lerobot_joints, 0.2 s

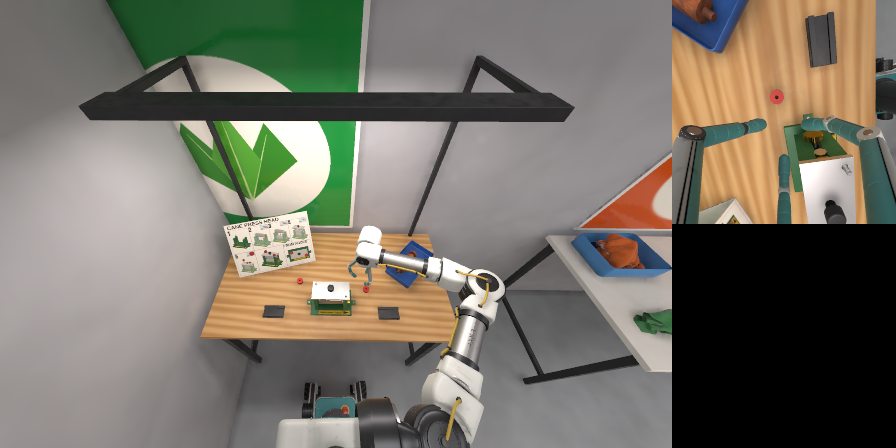R joints 93 41 -96 111 90 -85 -69, 553 -137 169, 0 1 -100, -75 66 1, 52, tips 0 -32 199, 28 16 199, -28 16 199. Torso joints 442. Base. Camera 60 -9 1115, 66 -1 -76, -2 -100 0
{"j1.pos": 93.0, "j2.pos": 41.2, "j3.pos": -96.3, "j4.pos": 110.7, "j5.pos": 90.2, "j6.pos": -84.8, "j7.pos": -69.3, "grip.pos": 29, "thumb_x.pos": 0.0, "thumb_y.pos": -32.4, "thumb_z.pos": 199.4, "index_x.pos": 27.7, "index_y.pos": 15.9, "index_z.pos": 199.3, "middle_x.pos": -27.7, "middle_y.pos": 16.4, "middle_z.pos": 199.4, "t1.pos": 442.3, "forward.pos": 0.0, "left.pos": 0.0, "turn_left.pos": 0.0}

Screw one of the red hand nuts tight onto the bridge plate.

{"j1.pos": 89.2, "j2.pos": 42.8, "j3.pos": -98.4, "j4.pos": 108.8, "j5.pos": 85.7, "j6.pos": -81.5, "j7.pos": -96.7, "grip.pos": 30, "thumb_x.pos": 0.0, "thumb_y.pos": -31.9, "thumb_z.pos": 199.3, "index_x.pos": 27.8, "index_y.pos": 16.1, "index_z.pos": 199.3, "middle_x.pos": -27.8, "middle_y.pos": 16.0, "middle_z.pos": 199.4, "t1.pos": 442.0, "forward.pos": -0.1, "left.pos": 0.0, "turn_left.pos": 0.0}
